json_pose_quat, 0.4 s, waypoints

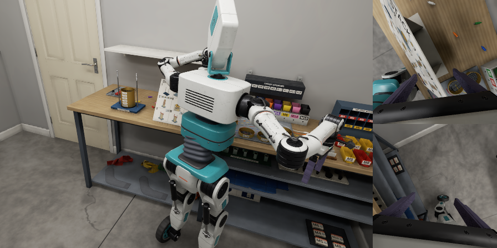R 130 -522 113, 0 0 -100, -99 13 0, 128. L 352 273 230, -1 1 -100, 100 8 -1, 117. Base. Camera -881 -594 750, 69 56 -46, 65 -75 7
{"right": {"position": [0.130, -0.522, 0.113], "rotation": [0.002, 0.660, -0.751, -0.001], "gripper": 0.128}, "left": {"position": [0.352, 0.273, 0.230], "rotation": [0.005, -0.680, -0.733, 0.000], "gripper": 0.117}, "base": [0.000, 0.000, 0.000]}

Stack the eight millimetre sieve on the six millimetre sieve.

{"left": {"position": [0.395, 0.155, 0.253], "rotation": [-0.001, -0.740, -0.673, -0.002]}, "base": [0.000, 0.000, -0.001]}
